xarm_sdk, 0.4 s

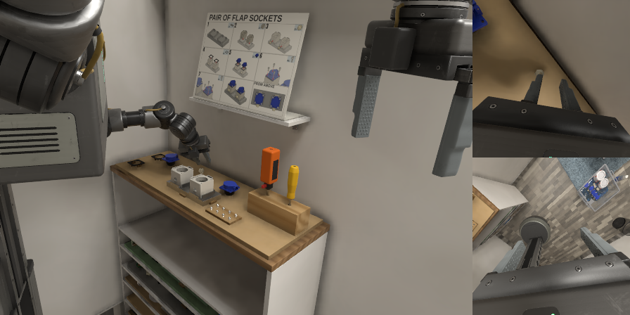R 441 -395 467, 0 0 -100, 0 -100 0, 110. L 458 555 80, 45 37 -81, 85 -44 28, 35. Base. Camera 163 -661 570, 32 88 -35, 95 -32 5
right.set_servo_cartesian([440.8, -395.3, 467.2, -180.0, 0.0, 0.0])
right.set_gripper_position(850)
left.set_servo_cartesian([458.3, 554.7, 80.0, 161.1, -30.9, 72.6])
left.set_gripper_position(267)
base.move(0.0, 0.0, 0.0)

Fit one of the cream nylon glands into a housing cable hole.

right.set_servo_cartesian([441.3, -395.6, 467.0, -180.0, 0.1, 0.0])
left.set_servo_cartesian([450.2, 569.1, 67.4, 160.6, -23.2, 81.0])
base.move(-0.1, 0.0, 0.0)
